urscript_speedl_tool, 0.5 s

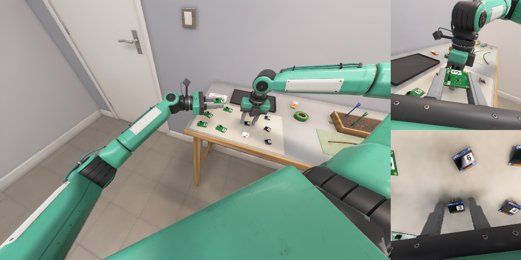R 257 448 461, 0 100 0, 98 1 -22, 43. L 108 342 471, 100 0 3, 3 -1 -100, 34. Camera 461, 0 74 67, 100 0 0

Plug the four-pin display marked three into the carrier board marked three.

speedl(in_tool([-0.001, 0.001, 0.002, 0.01, -0.01, -0.01]), a=5) # right
rq_move(227) # right
speedl(in_tool([0.000, 0.000, 0.000, 0.00, 0.00, 0.00]), a=5) # left
rq_move(205) # left
